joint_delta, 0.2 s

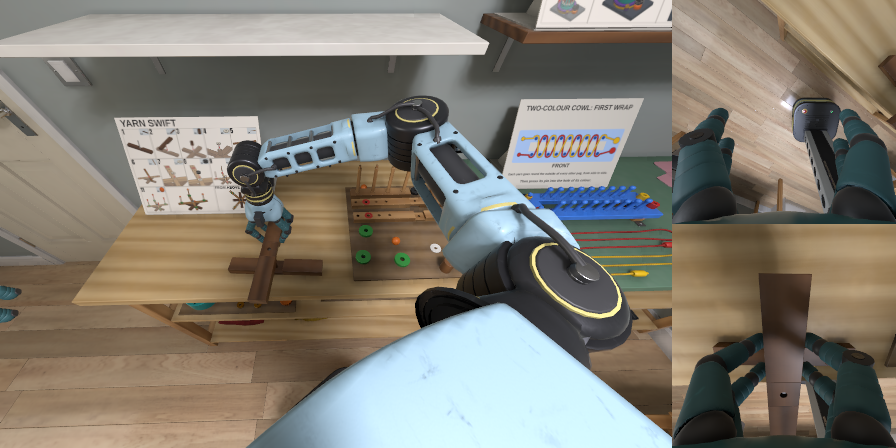R joints 94 32 -105 90 -86 77 4, 506 -128 100, 0 0 -100, -60 -80 0, 34, tips 19 -24 130, 19 25 131, -19 25 131, -19 -25 131. L joints 114 63 -98 98 -77 102 -54, 468 313 282, 0 0 -100, 0 -100 0, 112, tips 19 66 131, 19 -66 131, -19 -66 131, -19 66 131. Torso joints 690. Base. Head -37 51. Camera 116 -45 584, 51 -38 -78, -60 -80 0

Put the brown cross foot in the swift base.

R484495493492490484499485t500519494i500468486m500469486r500531487 B500500500
